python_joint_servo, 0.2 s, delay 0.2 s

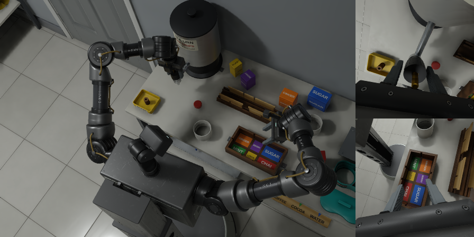R joints -25 128 29 117 -44 55 -132, 397 -311 919, -19 50 -85, 93 36 0, 50. L joints 131 18 -118 94 -74 37 165, 534 172 921, 0 0 -100, 5 -100 0, 53. Torso joints 510. Base. Camera -293 -564 2540, 34 34 -88, 44 -88 -17
right.servo_j([-0.441, 2.240, 0.505, 2.047, -0.774, 0.958, -2.311])
right.gripper.move(0.050)
left.servo_j([2.279, 0.308, -2.057, 1.643, -1.289, 0.647, 2.880])
left.gripper.move(0.053)
torso.move(0.510)
base.move(0.000, 0.000, 0.000)

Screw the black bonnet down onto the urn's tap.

left.gripper.move(0.033)
